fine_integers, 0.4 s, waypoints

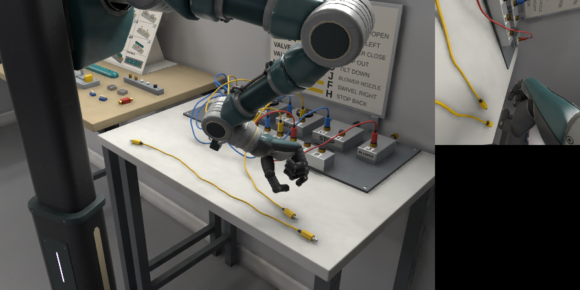R 134 -435 67, -35 -59 -73, 85 -52 1, 11, tips 17 28 106, 18 65 107, 7 43 75, -10 40 66, -21 39 60. Base. Camera -656 -643 600, 79 39 -46, 43 -90 -2
13420,-43460,6712,22877,12810,-9011,1086,1743,2850,10615,1773,6541,10736,662,4330,7467,-971,3998,6625,-2116,3912,5969,0,0,0

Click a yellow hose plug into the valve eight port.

12483,-42633,4968,22879,12824,-9028,1085,1728,2875,10557,1760,6473,10746,661,4332,7478,-974,4002,6656,-2120,3945,5893,1,2,-1
